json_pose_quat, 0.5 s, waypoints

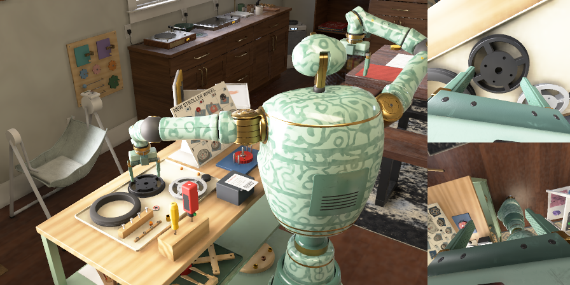R 408 -300 449, 0 0 -100, -74 -67 0, 110. L 423 581 61, 0 1 -100, 11 -99 -1, 101. Base. Camera -1165 571 1050, 87 -16 -47, -20 -98 -3
{"right": {"position": [0.408, -0.300, 0.449], "rotation": [0.001, -0.913, 0.407, 0.000], "gripper": 0.110}, "left": {"position": [0.423, 0.581, 0.061], "rotation": [0.004, -0.999, -0.053, 0.000], "gripper": 0.101}, "base": [0.000, 0.000, 0.000]}

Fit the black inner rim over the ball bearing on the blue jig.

{"left": {"position": [0.423, 0.581, 0.022], "rotation": [0.004, -0.999, -0.048, 0.000]}}
